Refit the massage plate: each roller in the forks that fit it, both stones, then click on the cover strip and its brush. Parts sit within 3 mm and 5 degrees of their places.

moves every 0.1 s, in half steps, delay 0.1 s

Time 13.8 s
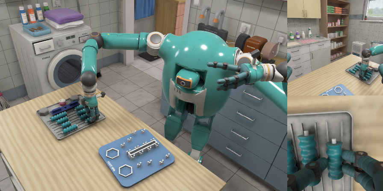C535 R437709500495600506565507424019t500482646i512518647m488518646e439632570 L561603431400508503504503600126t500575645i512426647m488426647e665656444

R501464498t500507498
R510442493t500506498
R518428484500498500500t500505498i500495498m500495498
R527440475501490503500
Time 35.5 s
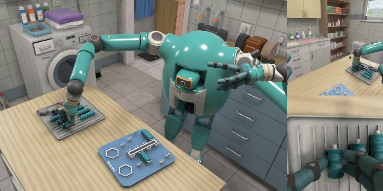C535 R407709488466594507437472573021t500480646i512518647m488520647e440630554 L561603431400508503504503600126t500575645i512426647m488426647e665656444

Rt500515494i500492496m500489497
Rt500518493i500488496m500486496
R500492500
R500476500
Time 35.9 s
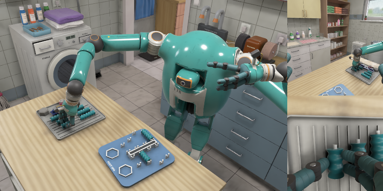C535 R407709488466594507437472573017t500483645i512517646m488519647e440630554 L561603431400508503504503600126t500575645i512426647m488426647e665656444

R505454498t500515494
R513432495i500488496
R525430487499494502500
R536450483499486502500
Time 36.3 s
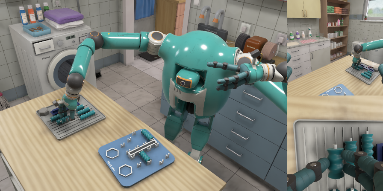C535 R410696487466594506436472572017t500483645i512517646m488519647e440624556 L561603431400508503504503600126t500575645i512426647m488426647e665656444

R546472481498476504500t500514494i500489496
R547486478498468505500t500509497i500493498m500491497
R554494474498464505500t500505498i500496499m500494498
R564500470498464505500
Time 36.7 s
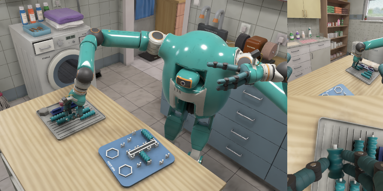C535 R419692482463593498425471559018t500483645i512517646m488519647e440622557 L561603431400508503504503600126t500575645i512426647m488426647e665656444

R570502466498462505500
R570502466498462505500
R569500468496464505500e503498484
R570500466496464505500e504496482
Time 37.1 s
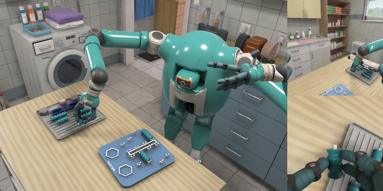C535 R436692474461591483411468534019t500482645i512517646m488519647e441622554 L561603431400508503504503600126t500575645i512426647m488426647e665656444

R568500465498464505500e504502477
R568500465498462505500e504502476
R570502466496462505500
R570500466496464505500
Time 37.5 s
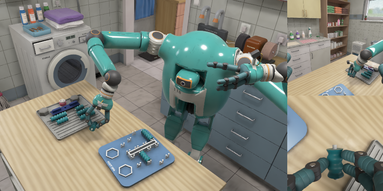C535 R449692467463589472407465512019t500482645i512517646m488519647e441623550 L561604431400508503504503600126t500575645i512426647m488426647e665656444

R570502466498464505500
R568500467498462505500
R568500465496462505500
R568502465496464505500
